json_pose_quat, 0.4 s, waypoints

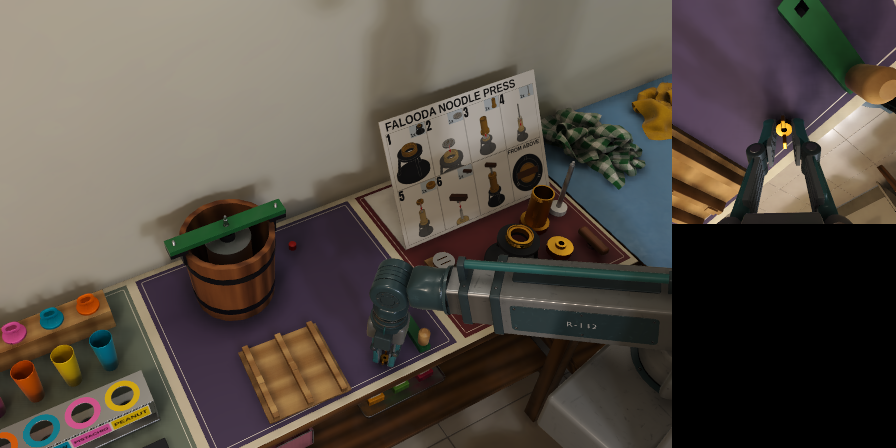R 461 253 19, 0 0 -100, -85 -53 0, 17. Base. Camera -62 837 1234, 52 -44 -73, -64 -77 1
{"arm": {"position": [0.461, 0.253, 0.019], "rotation": [0.001, 0.873, -0.487, 0.002], "gripper": 0.017}, "base": [0.000, 0.000, 0.000]}

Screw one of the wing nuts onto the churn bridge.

{"arm": {"position": [0.557, 0.316, 0.122], "rotation": [0.000, 0.950, -0.312, -0.001], "gripper": 0.000}}
